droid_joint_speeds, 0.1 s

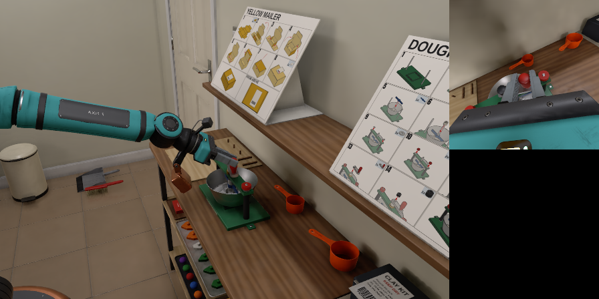R joints -5 1 109 -48 17 -125, 833 24 199, 85 -14 -51, -17 -99 0, 23. Base. Camera 557 -899 722, 23 86 -45, 96 -27 -2

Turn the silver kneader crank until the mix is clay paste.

[0.00, 0.00, 0.00, 0.00, 0.00, 0.00, 0.84, 0.000, 0.000, 0.00]
